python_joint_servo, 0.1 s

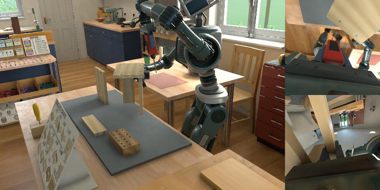R joints 31 38 -54 109 -50 37 98, 378 33 241, -1 100 0, -100 -1 -2, 18. L joints 139 38 -102 109 -39 96 94, 310 120 463, -15 -4 -99, 40 -92 -2, 42. Torso joints 440. Base. Camera 311 1535 737, 4 -93 -37, -100 -2 -5
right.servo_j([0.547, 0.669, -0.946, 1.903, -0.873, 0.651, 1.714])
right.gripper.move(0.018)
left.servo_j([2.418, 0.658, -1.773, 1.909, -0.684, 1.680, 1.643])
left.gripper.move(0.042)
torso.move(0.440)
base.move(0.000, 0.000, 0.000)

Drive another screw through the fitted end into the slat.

right.servo_j([0.520, 0.658, -0.932, 1.891, -0.862, 0.661, 1.668])
right.gripper.move(0.000)
left.servo_j([2.419, 0.658, -1.772, 1.909, -0.682, 1.681, 1.645])
left.gripper.move(0.032)
